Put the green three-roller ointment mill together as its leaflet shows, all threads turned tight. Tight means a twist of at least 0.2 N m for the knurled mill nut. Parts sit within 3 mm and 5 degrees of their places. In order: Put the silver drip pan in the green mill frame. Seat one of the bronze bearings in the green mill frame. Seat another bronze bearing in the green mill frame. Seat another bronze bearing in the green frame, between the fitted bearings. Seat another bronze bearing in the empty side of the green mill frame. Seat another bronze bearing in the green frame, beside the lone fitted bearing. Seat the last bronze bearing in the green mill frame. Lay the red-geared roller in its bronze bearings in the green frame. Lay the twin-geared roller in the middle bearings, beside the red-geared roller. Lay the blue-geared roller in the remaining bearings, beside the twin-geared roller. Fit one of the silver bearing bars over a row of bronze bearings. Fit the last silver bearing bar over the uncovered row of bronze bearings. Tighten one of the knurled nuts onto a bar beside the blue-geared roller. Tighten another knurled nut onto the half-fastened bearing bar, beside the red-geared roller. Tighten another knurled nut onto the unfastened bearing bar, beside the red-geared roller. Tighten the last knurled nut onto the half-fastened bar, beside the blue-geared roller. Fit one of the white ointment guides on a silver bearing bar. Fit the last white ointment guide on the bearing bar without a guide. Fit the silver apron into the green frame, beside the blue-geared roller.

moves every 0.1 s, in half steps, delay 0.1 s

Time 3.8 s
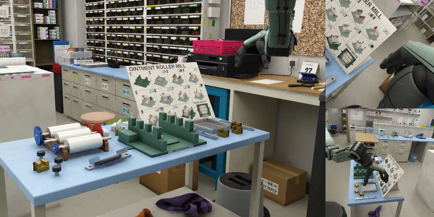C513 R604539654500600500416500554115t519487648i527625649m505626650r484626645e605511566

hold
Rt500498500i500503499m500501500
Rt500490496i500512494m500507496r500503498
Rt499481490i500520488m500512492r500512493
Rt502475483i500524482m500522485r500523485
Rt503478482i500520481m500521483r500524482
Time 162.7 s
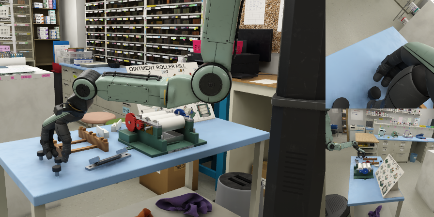C513 R422599502500600500418500558039t519527649i531585650m508585650r486549579e533534471

hold
hold
Rt500502500i500497500m500499500
Rt500505500i500494500m500496500
Rt500505500
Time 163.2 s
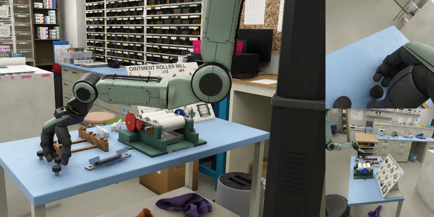C513 R421599502499600500418500558035t520529649i531582650m508584650r486549579e533534471

Rt500505500i500494500m500495500
Rt500505500i500494500m500495500
Rt500504500i500494500
Rt500504500i500494500m500495500
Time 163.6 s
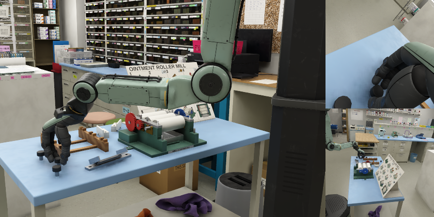C513 R421599502499600500418500558022t520535649i531575650m508578650r486549579e533534471

Rt500501500i500494500m500495500
Rt500499499i500499499
Rm500495500
Rm500495500
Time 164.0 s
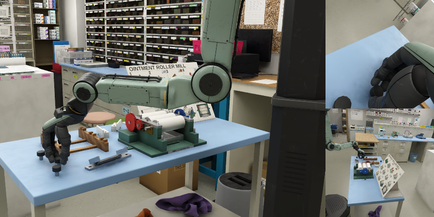C513 R421599502500600500418500558020t519534648i531573650m508573650r486549579e533534471

Rm500495500
Rt501509498i499496499m500498498r500500499
Rt501518496i499493498m500495497r500500496
R500496500t502524493i498490497m499492495
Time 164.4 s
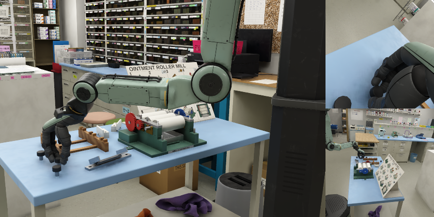C513 R421599502500600500418500558017t520535648i531572649m508571649r486549578e533534471

R500482500t501518495i499491497m499492496r500500496
R502462501t501516496r500500497
R509436506500498500500m500492497r500500497
R521414514r500501497
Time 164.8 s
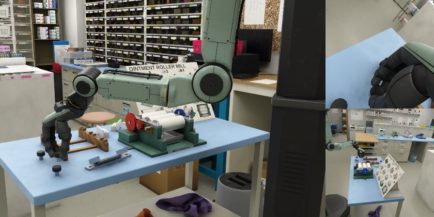C513 R422591502499600500418499557016t520536648i531572649m508571649r486549573e535534471

R545406527498496499500t501518494i498491497r500501497
R568408539499494498500t501521494i498489497m499490496r500501497
R586422550501494498500t501523492i498488496m499489495r500501497
R597438555501494498500r500501497
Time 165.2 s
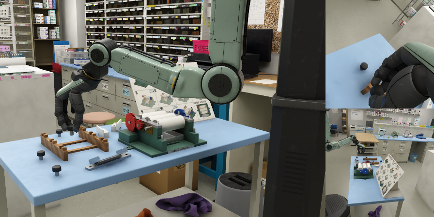C513 R436571510499600500416499554015t520537648i531572650m508571650r486550570e543534469

R597454555501494498500r500501498
R590466551501494498500r500501499
R584476550501494498500
R580482549501494498500
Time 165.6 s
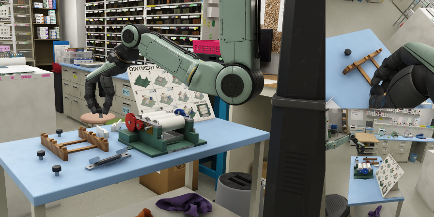C513 R456562522499600500413499550015t519537648i532571650m508571650r486551568e550533461

R577484546501496498500
R577486544501496498500
R577492544501494498500
R575494545501494498500
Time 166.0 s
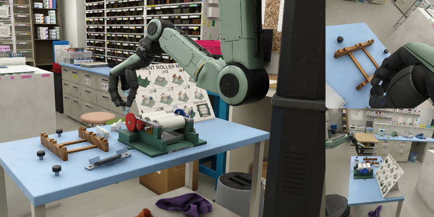C513 R474559532499600500411499546015t519537648i532571650m508571650r486551568e549532456

R575494545501496498500
R575496545501496498500
R575498545499496498500
R578502548499496498500
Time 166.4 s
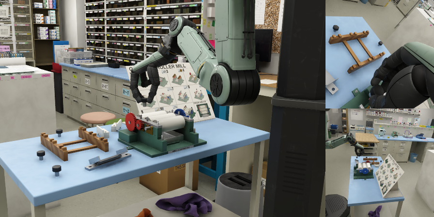C513 R490558541499600500410499543015t519537648i532571650m508571650r486551568e543533456

R583504551501494498500
R588506551501494498500
R595508555499496498500
R600514560499496498500
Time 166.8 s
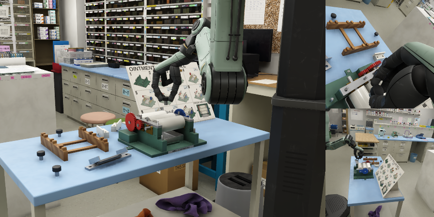C513 R510559552499600500408499539015t519537648i532571650m508571650r486551568e539534466

R593524556
R582536549501498498500
R552540531
R520538512
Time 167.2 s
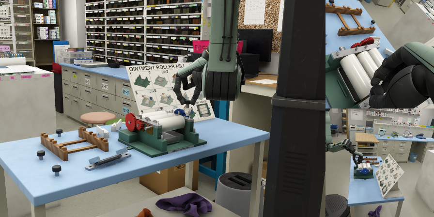C513 R526566563498600500407499537015t519537648i532571650m508571650r486551568e540534476

R502526501501500496500t502521493i497488496
R499510498t502518494i497490496m500490495r500501499
Rt502516495i497491497m500492496
Rt502515496i498491497
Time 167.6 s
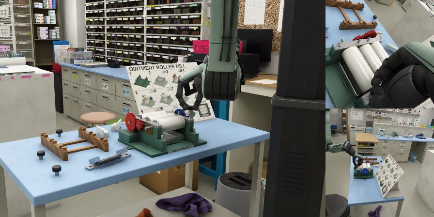C513 R527569563500600500407500537016t519536648i530571649m508571649r486552567e540534475

Rm500493497
hold
R500502500
R498508499
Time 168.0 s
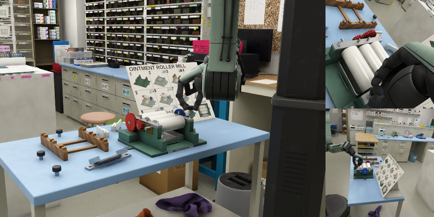C513 R527570563500600500407500537016t520536648i530571650m508571649r486552567e540534475

R500512500
R500514500
R500514500
R500512500
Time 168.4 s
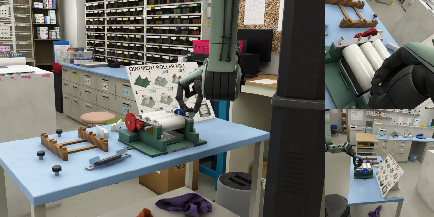C513 R527573563500600500407500537016t520536648i530571650m508571649r486552567e540534474

R500508500500506500500
R500504500500520500500
R501502498500534500500t501518495
R499502498500544500500t501520494i498490497m500492497
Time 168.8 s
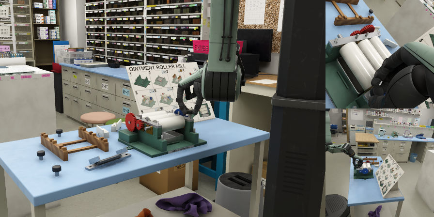C513 R527574563500600500412500547016t520536648i530571649m508571649r486552567e539534472

R498502499500548500500t502523493i498489496m499490496
R500502500500550500500t503524492
R500502500502542501500i498489496
R498502499502522499500
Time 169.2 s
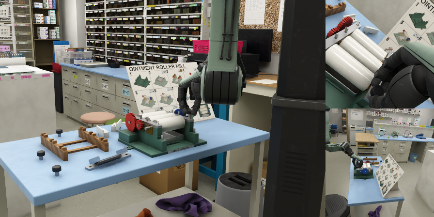C513 R527574563499600500436500577015t519536648i530571649m507571649r486552567e537533460

hold
hold
R500500500498500499500t503520494i498490497m500491496
R500500500495500497500t501508498i499496499m500496499
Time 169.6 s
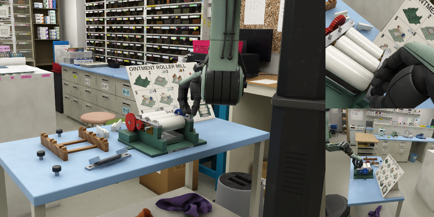C513 R527574563500600500438500579015t519537648i530571650m507571649r486552567e537533459

R500498500489500493500t500499500i500500499m499500500
R502496499486500490500i500501500m500501500
R510496492485500488500t500499500
R524496488483500487500t500499500m500500499
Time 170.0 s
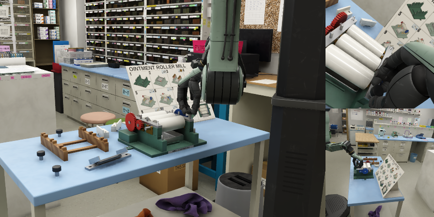C513 R527573562507599491439511578021t519535648i531576651m507575651r486552567e538534464

R555500490486500490500t500497500i499498499m500499499
R571502496490500491500t500494500i498498498m500503498r500499502
R517506513t500494500i496491496m501508499r500498506
R442508524t501496500i498486496m501507500r500499507
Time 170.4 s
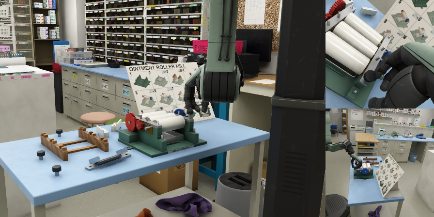C513 R535572564512598484440520578031t518530648i530584650m507579649r486551569e539534470

R420502481t501499500i500495497r500499506
R441500420i500498500m500501501r500499506
R488500445i501502501r500498505
R536498514i501503502r500498504
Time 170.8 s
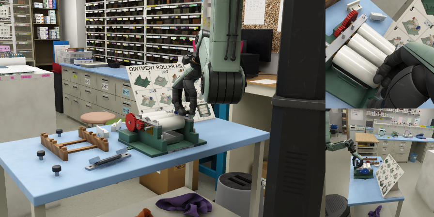C513 R524573555514598484440521577033t519529648i530579649m508584650r486549577e539534462

R574498541i501503501
R596502534m498492498r500500501
R542506528m499487497r500500501
R461510531i495482499m500497499
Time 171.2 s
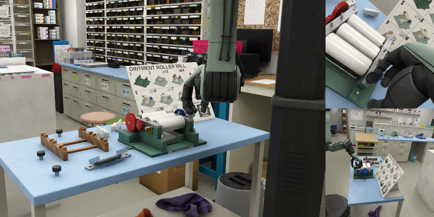C513 R535573564512598484439520577037t519529648i532590651m508582650r486548579e539534470

R423500492i498488498
R437498427i499496499m500502500
R479500438i501501500
R528500505i501503501m500498500
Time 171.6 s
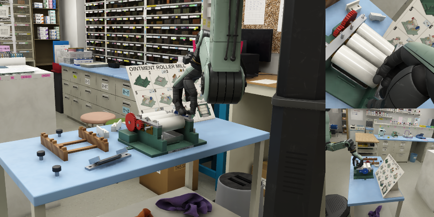C513 R524573555514598484440521577033t519530648i530580649m508584650r486548580e539533462

R566500541i501503501
R596502534m498493499
R555506525m498488498
R474508528i495483498m500496499
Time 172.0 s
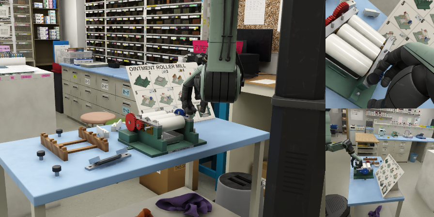C513 R535573563512598484440520577038t519530648i532592651m508582650r486548580e539534470

R425500503i498486498m500501500
R431500442
R469500432i501500500
R520500489i501503501
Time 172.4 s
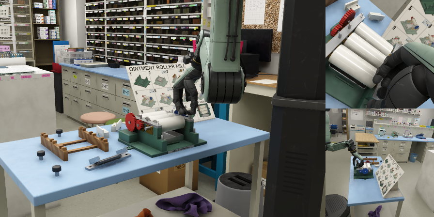C513 R523573556514598484440521577033t519529648i530579649m508584650r486548580e539534462

R559500535
R591502537m499495499
R567506526i500501500m498487498
R494508529i495485498
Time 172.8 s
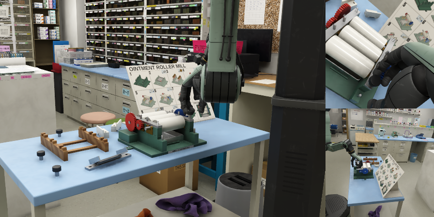C513 R535572563512598485439519577040t519530648i533595651m508583650r486548580e539534469

R432502515i497483498m500499500
R427500455i498491498m500502500
R461500423i500499500
R509500473i501503500
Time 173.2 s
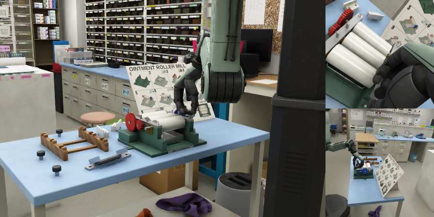C513 R523573556513598484440521577033t519530648i530578649m508585650r486548580e539534462

R552500531i501504501
R586500542m499497499
R581504530m498488498
R511508530i496489499m499491498
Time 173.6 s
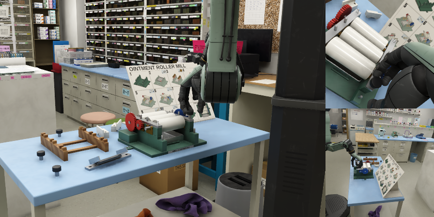C513 R535572563512598485439519577041t520530648i533596651m508583650r486548580e539534469

R438506521i497483498m500498500
R424498467i499491498m500501500
R451498421i500498500m500502501
R500500461i500502500
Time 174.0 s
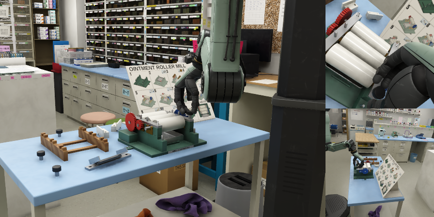C513 R523573556513598484440521577033t519530648i530579649m508584650r486548580e539534463

R545500525i501504501
R579500544
R592504535m498491498
R529508531m499488497
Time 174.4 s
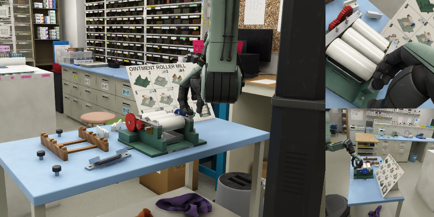C513 R534572562512598485439519577042t520530648i534597651m508584650r486548580e539534469

R449508528i496482498m500497499
R425500480i498489498m500501500
R444498423i499497499
R489500449i500502500
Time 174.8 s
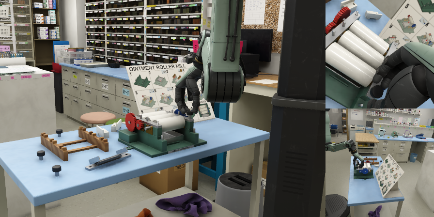C513 R524573557513598484440521577033t519529648i530579649m508585650r486548580e539534463

R535500516m500498500
R573500543
R598504537m498493499
R542506528i499496500m498487497
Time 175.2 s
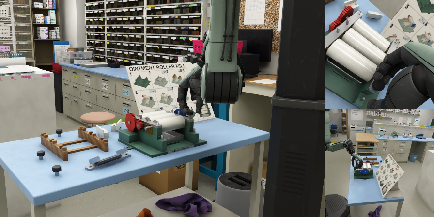C513 R534572562512598485439519577043t520530648i534598651m509585651r486548580e539534468

R459508530i496482499m499496499
R423500494i499488499m499500500
R434498430i499496499m500502500
R477500440i500501500
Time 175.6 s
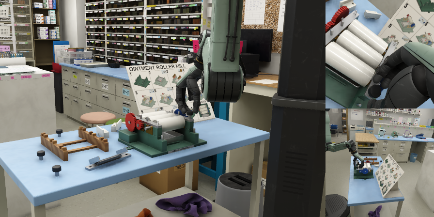C513 R524573558513598484440521577033t519529648i530579649m508583650r486548580e539534464

R527500507
R567500543i501503500
R595502540i501502500m498496500
R554504531m498488498
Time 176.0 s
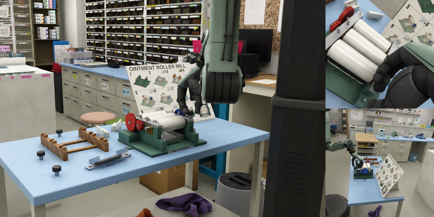C513 R532572561512598484438520576042t520530648i536596651m508586650r486548580e539534468

R476504535i495485499m500495499
R430500500i497485499m500499500
R434500437i499495499m500501500
R472500434i499500500
